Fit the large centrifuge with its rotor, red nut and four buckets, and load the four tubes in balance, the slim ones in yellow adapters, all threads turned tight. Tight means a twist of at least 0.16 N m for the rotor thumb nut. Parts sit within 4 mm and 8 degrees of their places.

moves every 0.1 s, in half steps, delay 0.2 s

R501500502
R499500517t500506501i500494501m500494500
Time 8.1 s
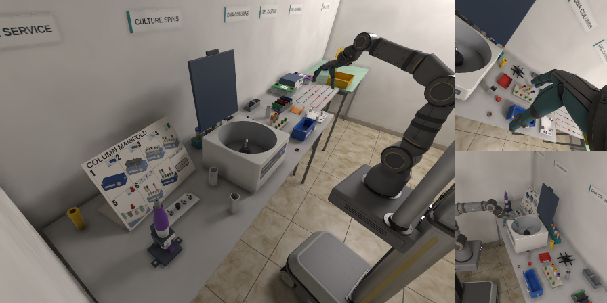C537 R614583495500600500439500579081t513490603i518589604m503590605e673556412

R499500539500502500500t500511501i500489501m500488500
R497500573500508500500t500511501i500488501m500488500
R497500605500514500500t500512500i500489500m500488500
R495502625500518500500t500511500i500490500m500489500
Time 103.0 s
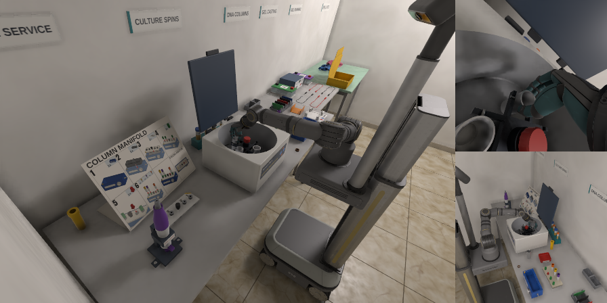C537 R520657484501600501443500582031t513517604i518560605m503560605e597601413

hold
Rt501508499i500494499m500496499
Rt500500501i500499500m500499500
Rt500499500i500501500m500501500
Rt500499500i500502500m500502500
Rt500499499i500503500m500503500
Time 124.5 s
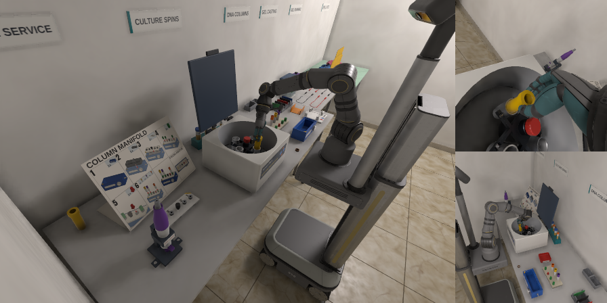C537 R546643465502600497461498408029t512518604i517559606m503559605e609564449

R501538502
R501528502
R501514502
hold
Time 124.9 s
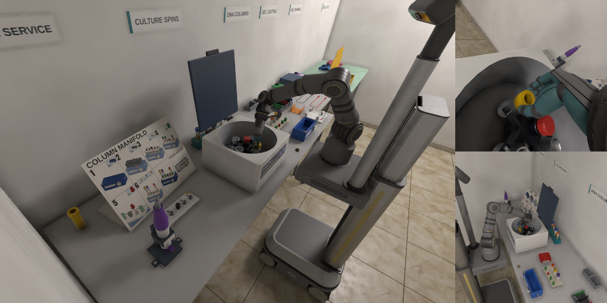C537 R546652465502600497461498408029t512518604i517559606m503559605e604567448

hold
hold
R501500502t500509499i500494499m500498500
Rt500501500i500499500m500499500
R501502502t500499500i500501500m500501500
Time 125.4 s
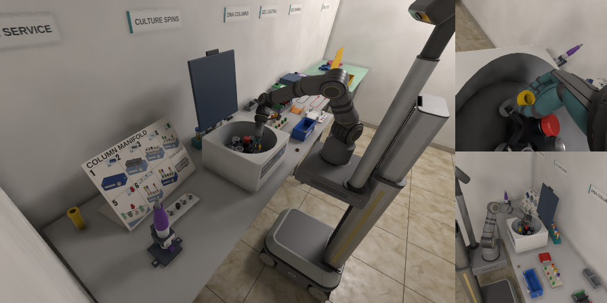C537 R546654465502600497461498408029t512518605i517559606m503559605e603568448

Rt500499500i500502500m500502500
Rt500498500i500502500m500503500
Rt500498500i500503500m500503500
Rt501492500i500509500m500508500
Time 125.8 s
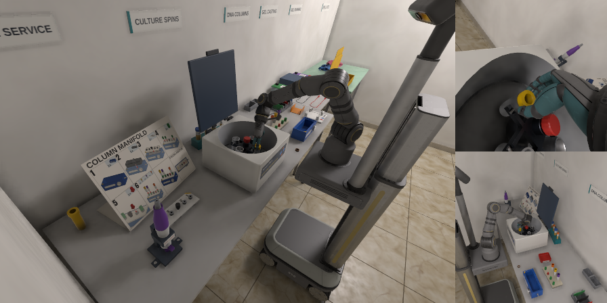C537 R546654465502600497461498408033t512516605i518561606m503561605e603568448

Rt501494500
hold
Rm501502500
hold
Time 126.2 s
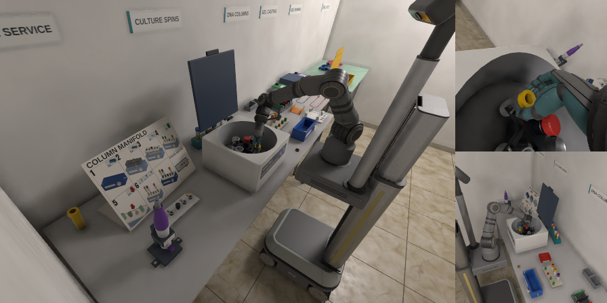C537 R546654465502600497461498408046t513510605i518569606m503568605e603568448

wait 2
R500496500
R501490502
R501478502
R499462502498502501500
R494442502498504501500
